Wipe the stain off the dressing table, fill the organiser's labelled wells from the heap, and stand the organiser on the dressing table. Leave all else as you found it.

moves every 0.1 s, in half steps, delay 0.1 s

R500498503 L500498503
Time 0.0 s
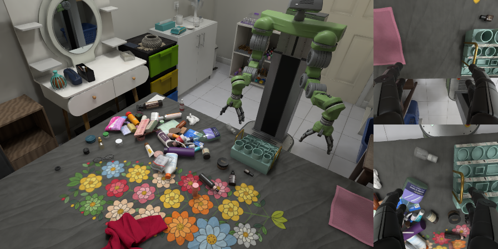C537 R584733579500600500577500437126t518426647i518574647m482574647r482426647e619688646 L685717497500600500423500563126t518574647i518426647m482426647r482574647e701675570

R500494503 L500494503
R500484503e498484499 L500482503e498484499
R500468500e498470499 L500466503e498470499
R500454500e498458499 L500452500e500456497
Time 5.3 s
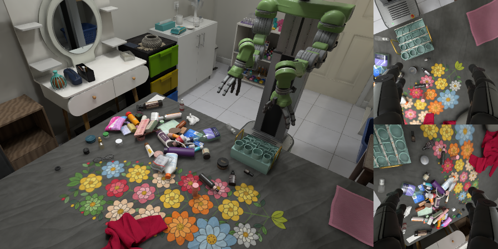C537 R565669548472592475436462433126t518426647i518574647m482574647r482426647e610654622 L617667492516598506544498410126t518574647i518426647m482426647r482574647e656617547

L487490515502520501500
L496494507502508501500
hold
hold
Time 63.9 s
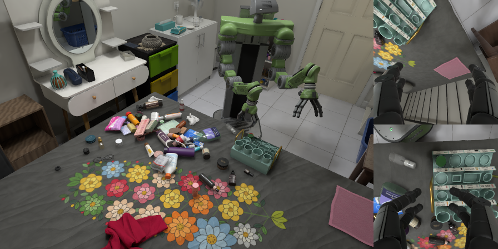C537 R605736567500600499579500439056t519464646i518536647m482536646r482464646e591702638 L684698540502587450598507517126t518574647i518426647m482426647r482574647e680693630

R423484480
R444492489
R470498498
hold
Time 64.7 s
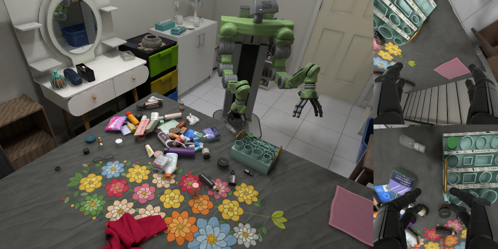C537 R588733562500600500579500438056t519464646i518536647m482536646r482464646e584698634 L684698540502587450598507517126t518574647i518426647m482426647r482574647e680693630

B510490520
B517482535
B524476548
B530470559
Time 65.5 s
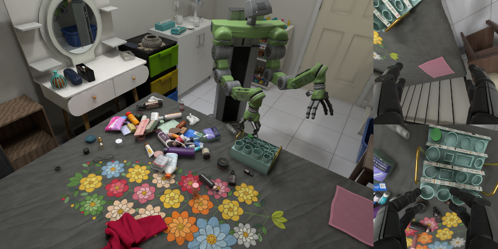C537 R609733538500600500592500461056t519464646i518536647m482536646r482464646e586698603 L707698541516587453590507542126t518574647i518426647m482426647r482574647e679693627

B537465573
B533468566
B528472557
B522478545
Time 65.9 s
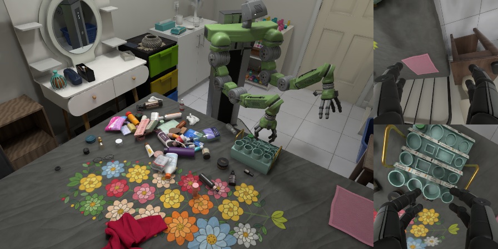C537 R629733523500600500598500481056t519464646i518536647m482536646r482464646e592698583 L724698547525587457580507560126t518574647i518426647m482426647r482574647e679693625

B515485531
B508492516
hold
hold
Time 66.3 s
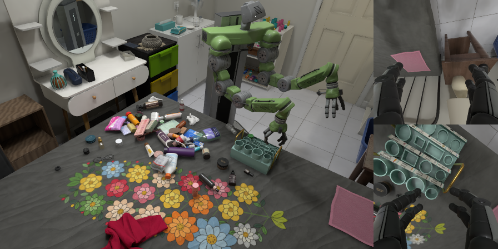C537 R637733519500600500599500489056t519464646i518536647m482536646r482464646e595698578 L731698550528587459575507566126t518574647i518426647m482426647r482574647e680693625

hold
hold
hold
hold
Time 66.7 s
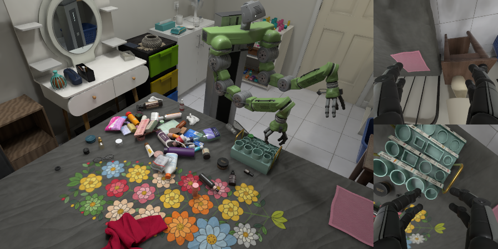C537 R637732519500600500599500489056t519464646i518536647m482536646r482464646e595698578 L731698550528587459575507566126t518574647i518426647m482426647r482574647e680693625

hold
hold
hold
R497500500
R485506496
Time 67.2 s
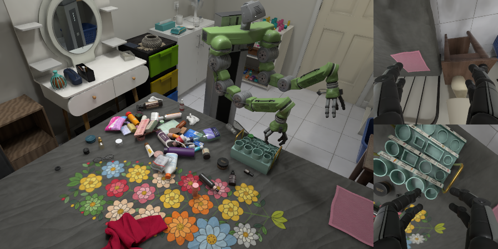C537 R637733519500600500599500489056t519464646i518536647m482536646r482464646e595698578 L731698550528587459575507566126t518574647i518426647m482426647r482574647e680693625

R469512487e484504497 Le501502498
R449522481e471506497 Le501504498
R432532472500502500500
R422538466
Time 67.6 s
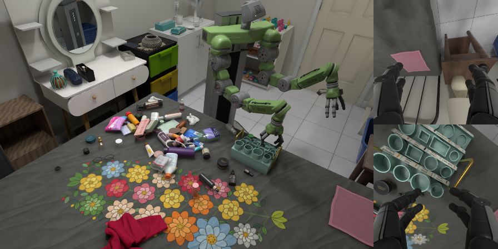C537 R628737515500600500599500488056t519464646i518536647m482536646r482464646e590700577 L731698550528587459575507566126t518574647i518426647m482426647r482574647e680694624

R417540462
R416540464
R413542464500502500500
R413542464
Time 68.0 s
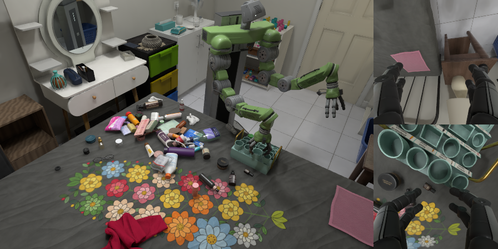C537 R612745508500600500599500488056t519464646i518536647m482536646r482464646e584704576 L731698550528587459575507566126t518574647i518426647m482426647r482574647e680694624

R414540462499502502500
R414540462499502502500
R417540462
R422538466
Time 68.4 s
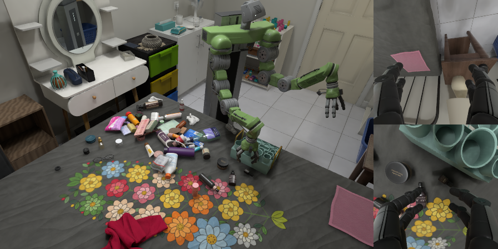C537 R594754500500600500599500486056t519464646i518536647m482536646r482464646e576709573 L731698550528587459575507566126t518574647i518426647m482426647r482574647e680693624

R426536470500502500500
R442526475
R460518482
R481508492
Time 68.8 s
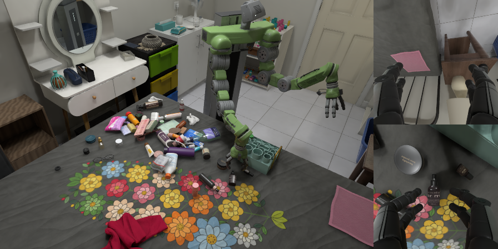C537 R581761494501600501599500485056t519464646i518536647m482536646r482464646e569710569 L730698550528587459575507566126t518574647i518426647m482426647r482574647e680694624

Re497486503
hold
hold
R500498503
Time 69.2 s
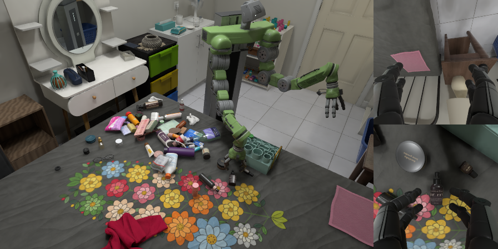C537 R579762493500600501599500485056t519464646i518536647m482536646r482464646e568709568 L731698550528587459575507566126t518574647i518426647m482426647r482574647e680693624

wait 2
R502512501497502500500
R502528501497504500500
R502548501500506500500
R503560500500506500500
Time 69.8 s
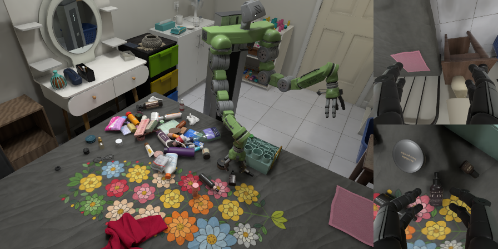C537 R579765493500600500599500484056t519464646i518536647m482536646r482464646e568711569 L731698550528587459575507566126t518574647i518426647m482426647r482574647e680694624

R503562500
R502556501
R499542502
R499530502
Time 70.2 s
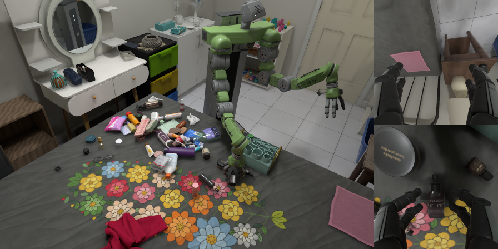C537 R580777493500600500598500481056t519464646i518536647m482536646r482464646e568714569 L731698550528587459575507566126t518574647i518426647m482426647r482574647e680693624

R499514502
R499504502
hold
hold
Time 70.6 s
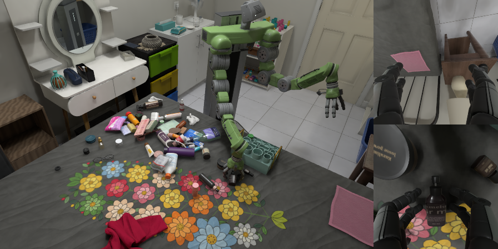C537 R580782493500600500598500482056t519464646i518536647m482536646r482464646e568714569 L731698550528587459575507566126t518574647i518426647m482426647r482574647e680693624

Rt500505500i500495500m500495500r500505500
hold
Rt500505500i500495500m500495500
Rt500505500i500495500m500495500r500504500
Rt500505500i500495500m500495500r500504500
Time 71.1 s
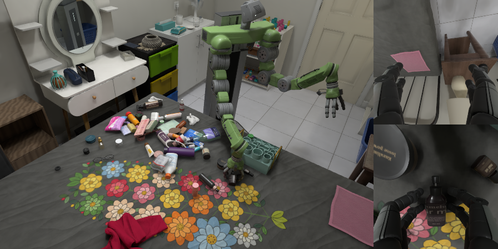C537 R580782493500600500598500482046t519469647i518531647m482531646r482468646e568714569 L731698550528587459575507566126t518574647i518426647m482426647r482574647e680693624

Rt500505500i500495500m500495500r500504500
Rt500505500i500495500m500495500r500504500
Rt500505500i500495500m500495500r500504500
Rt500505500i500495500m500501500r500499500
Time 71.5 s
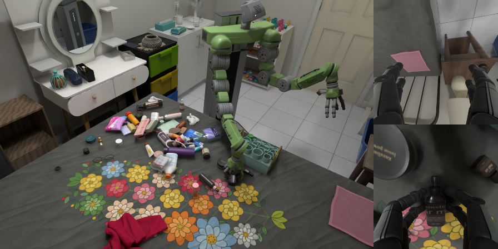C537 R580782493500600500598500482033t519476647i518525647m482527647r482472646e568715569 L731698550528587459575507566126t518574647i518426647m482426647r482574647e680693624

Rt500505500i500495500m500501500r500499500
Rt500505500i500495500
Rt500505500i500495500
Rt500502500i500495500
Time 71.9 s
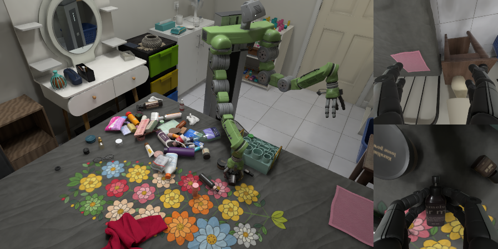C537 R580782493500600500598500482022t519481647i518520647m482528647r482471646e568715569 L731698550528587459575507566126t518574647i518426647m482426647r482574647e680693624

Rt500503499i500495498m500494499r500505499
Rt500509496i500486495m500485496r500514497
Rt500515493i500479490m500477492r500522493
R500488503t500516493i500478490m500477492r500523493
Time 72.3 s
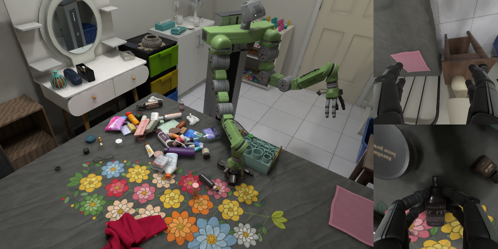C537 R580782493500600500598500482019t519483646i518518646m482526646r482473646e568714569 L731698550528587459575507566126t518574647i518426647m482426647r482574647e680693624

R500472503
R502444504499496502500
R505412507501490506500
R513402516503478515500
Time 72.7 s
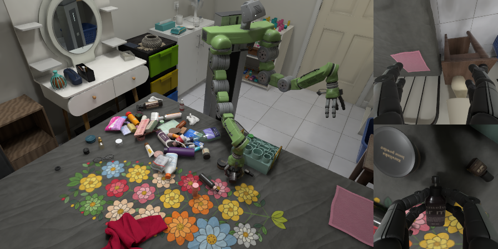C537 R580771493498600499599501485018t519483646i518517646m482525646r482473646e569713570 L730698550528587459575507566126t518574647i518426647m482426647r482574647e680693624

R523416529505462525500
R531436541507448532500
R532446543510444535500
R532454543512444536500
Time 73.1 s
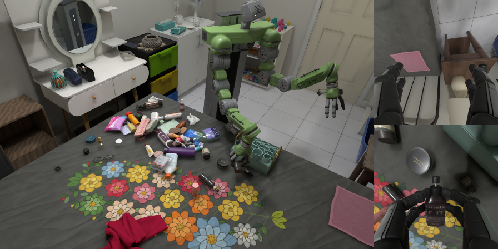C537 R585757500479598500596521517018t519483646i518517646m482525646r482473646e576708573 L731698550528587459575507566126t518574647i518426647m482426647r482574647e680693624

R532460543510444537500
R534462544510444537500
R533464545512446539500
R531466544512446539500
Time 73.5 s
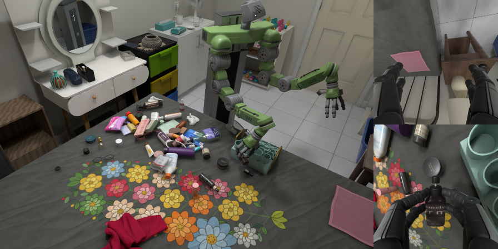C537 R591750507458591494577539550018t519483646i518517646m482525646r482473646e582704579 L731698550528587459575507566126t518574647i518426647m482426647r482574647e680693624

R531470544512448539500
R531472544512448539500
R530474546514450540500
R530474546512452541500
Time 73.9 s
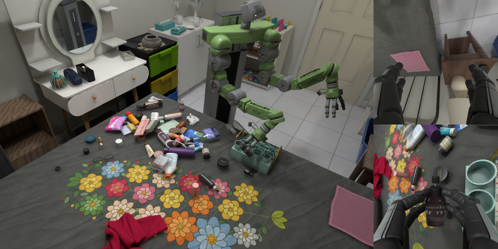C537 R597743516439577482540550577018t519483646i518517646m482525646r482473646e588701588 L731698550528587459575507566126t518574647i518426647m482426647r482574647e680693624

R530476546511452543500
R530480546511452543500
R528484544511454546500
R528486547510456547500e505516544
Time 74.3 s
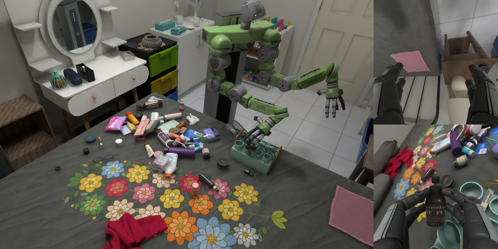C537 R603738525427558463495548587018t519483646i518517646m482525646r482473646e591700598 L731698550528587459575507566126t518574647i518426647m482426647r482574647e680693624

R528488547509458549500
R528492547506458549500e497524544
R528496547505460551500e493524543
R527504549503462552500e491526539
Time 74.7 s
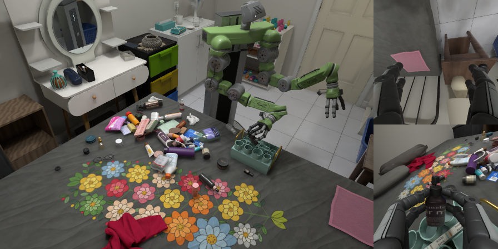C537 R610735535426531440449531580018t519483646i518517646m482525646r482473646e590705610 L731698550528587459575507566126t518574647i518426647m482426647r482574647e680694624

R529512550502464554500e489530538
R527532546499466551500e489540532 Le501500498
R525556542497470547500
R517564533499478536500
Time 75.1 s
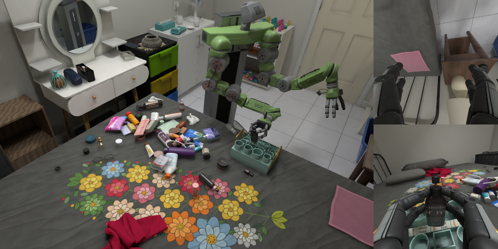C537 R616739543435508425425510566018t519483646i518517646m482525646r482473646e588710616 L731698550528587459575507566126t518574647i518426647m482426647r482574647e680694624

R507552516499490517500
R499532504
R497514500500500500500
hold
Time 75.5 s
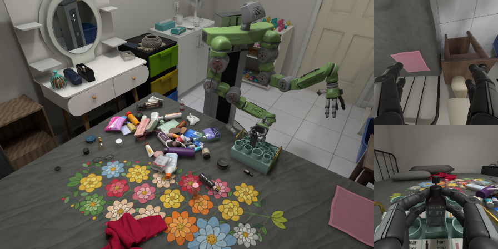C537 R618749546440500420420500560018t519483646i518517646m482525646r482473646e590715618 L731698550528587459575507566126t518574647i518426647m482426647r482574647e680694624

hold
hold
R500498500
hold
hold
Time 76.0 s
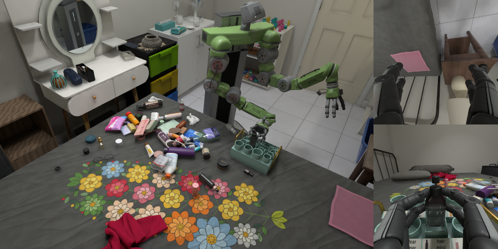C537 R618749546440500420420500560018t519483646i518517646m482525646r482473646e590715618 L731698550528587459575507566126t518574647i518426647m482426647r482574647e680694624

hold
R496502502502498501500
R496506502503496503500
R496512502503498503500
R499516502
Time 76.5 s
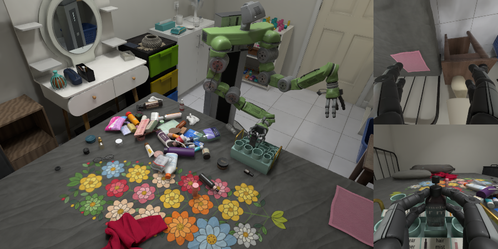C537 R618750546441500419419498559018t519483646i518517646m482525646r482473646e589716618 L731698550528587459575507566126t518574647i518426647m482426647r482574647e680694624

R499520502
R499522502
R497526500
R497526500
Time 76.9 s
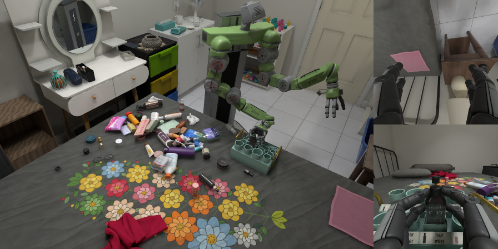C537 R618754546441500419419498559018t519483646i518517646m482525646r482473646e590717618 L731698550528587459575507566126t518574647i518426647m482426647r482574647e680694624

R499518502
hold
hold
hold
Rt500508497i500489496m500488497r500511497
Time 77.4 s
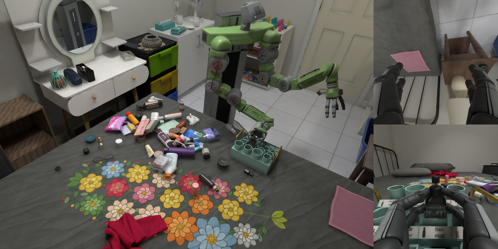C537 R618757546441501419419498559018t519483646i518518646m482525646r482473646e592718617 L731698550528587459575507566126t518574647i518426647m482426647r482574647e680694624

Rt500499500i500499500m500499500r500501500
Ri500501500m500501500r500499500
Rt500499500i500501500m500501500r500499500
Rt500499500i500502500m500502500r500499500
Rt500498500i500502500m500502500r500498500
Rt500487500i500511500m500508500r500491500
Rt500488500i500511500r500492500
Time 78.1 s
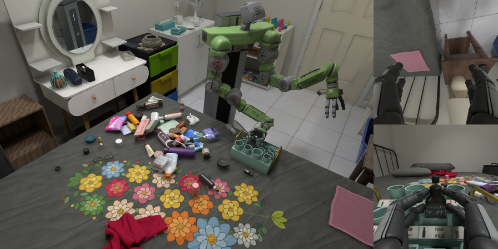C537 R618758546441501419419498559024t519480646i518520646m482528647r482471646e592718617 L731698550528587459575507566126t518574647i518426647m482426647r482574647e680694624

Rm500504500r500495500
Rm500499500r500501500
R499492502m500497500r500503500
R499480502r500504500
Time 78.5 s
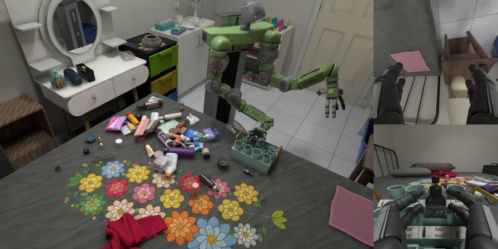C537 R618758546441501419419498559047t519468646i518531646m482534647r482464646e592718617 L731698550528587459575507566126t518574647i518426647m482426647r482574647e680694624

R502460504
R502438507
R504430508
R502442507
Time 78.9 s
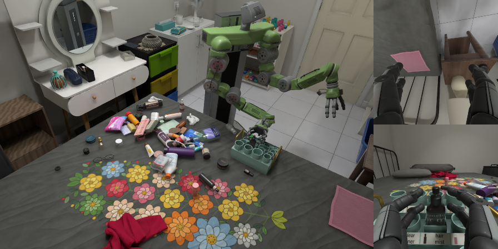C537 R618750547441501419419498559047t519468646i518531646m482532647r482468646e589716618 L731698550528587459575507566126t518574647i518426647m482426647r482574647e680694624

R502462504
R499482502
hold
hold
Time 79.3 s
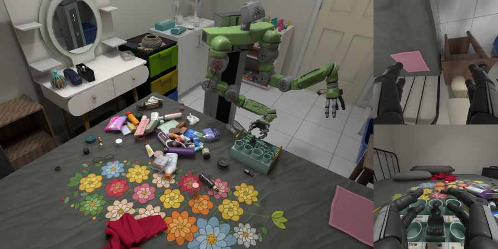C537 R619741547441501419419498559047t519468646i518531646m482532647r482468646e587713619 L731698550528587459575507566126t518574647i518426647m482426647r482574647e680694624

hold
R491490495503504500500 L481504495500500503500t500494500i500506500m500506500r500494500
R480480486507508498500 L463512488501498506500t500489500i500511500m500511500r500489500
R462472474512516495500 L438522477501496511500t500489500i500512500m500512500r500488500
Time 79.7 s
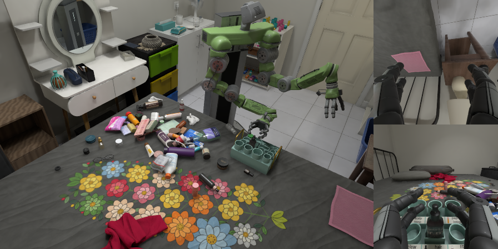C537 R617740546439503421421497561047t519468646i518531646m482532647r482468646e587712619 L727700549527587459574508566120t518568647i518432647m482432647r482568647e678694624

R441470461516522493500 L419530472501496514500t500491500i500511500m500511500r500489500
R422472453522530492500 L405536470503496515500t500493500i500511500m500511500r500489500
R410478449526534491500 L399538471504496517500t500495500i500511500m500511500r500489500
R406488447527534486500 L401538472504496517500t500495500i500511500m500511500r500489500
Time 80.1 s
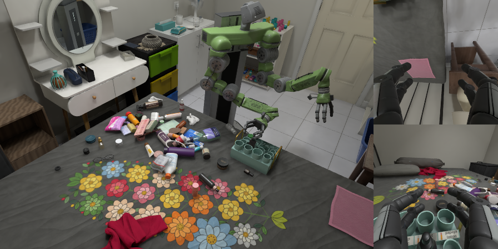C537 R604735539427515433432492573047t519468646i518531646m482532647r482468646e584709616 L712706544520590461571514569097t518558647i518444647m482444647r482556647e673695623

R403494451527534483500 L400538474504496517500t500494500i500511500m500511500r500489500
R399500452528534482500 L397536477506494515500t500492500i500511500m500511500r500489500
R399502455528534479500 L397536480507494514500t500491500i500511500m500511500r500489500
R398504457526534475500 L402536483507496514500t500491500i500512500m500512500r500488500
